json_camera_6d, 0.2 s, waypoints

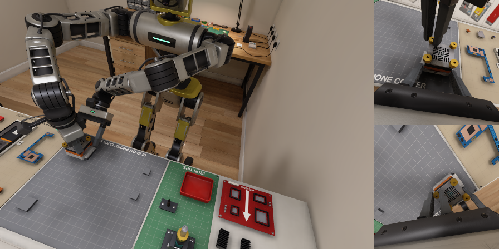R -359 75 580, -13 70 70, -72 -55 42, 14. L -372 58 656, -29 95 -12, -96 -27 10, 66. Base. Camera 571, 13 -70 -70
{"right": {"position": [-0.359, 0.075, 0.580], "rotation": [-0.683, 0.455, -0.572, -0.720, -0.553, 0.420], "gripper": 0.014}, "left": {"position": [-0.372, 0.058, 0.656], "rotation": [-0.064, -0.148, -0.987, -0.956, -0.275, 0.103], "gripper": 0.066}, "base": [0.000, 0.000, 0.000]}

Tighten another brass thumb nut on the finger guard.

{"right": {"position": [-0.359, 0.076, 0.581], "rotation": [-0.944, 0.137, -0.301, -0.307, -0.702, 0.642], "gripper": 0.008}, "left": {"position": [-0.372, 0.058, 0.656], "rotation": [-0.064, -0.147, -0.987, -0.956, -0.274, 0.102], "gripper": 0.050}, "base": [0.000, 0.000, 0.000]}
